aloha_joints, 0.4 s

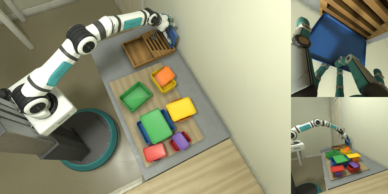R joints 4 61 52 -6 25 -48, 944 -67 181, 67 -9 -74, 51 77 37, 149, tips 0 -110 136, -7 2 132, 67 92 133, -14 20 146, -23 -7 147. Torso joints 733. Base. Camera 227 -546 1104, 26 23 -94, 71 -71 2
[0.063, 1.058, 0.910, -0.106, 0.432, -0.841, 0.94, 0.000, -0.110, 0.136, -0.007, 0.002, 0.132, 0.067, 0.092, 0.133, -0.014, 0.020, 0.146, -0.023, -0.007, 0.147, 0.733, 0.000, 0.000, 0.000]

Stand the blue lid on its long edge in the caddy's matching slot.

[0.070, 1.053, 0.941, -0.102, 0.404, -0.848, 0.85, 0.000, -0.110, 0.136, -0.014, 0.004, 0.127, 0.066, 0.091, 0.133, -0.005, 0.016, 0.142, -0.016, -0.009, 0.144, 0.733, 0.000, 0.000, 0.000]
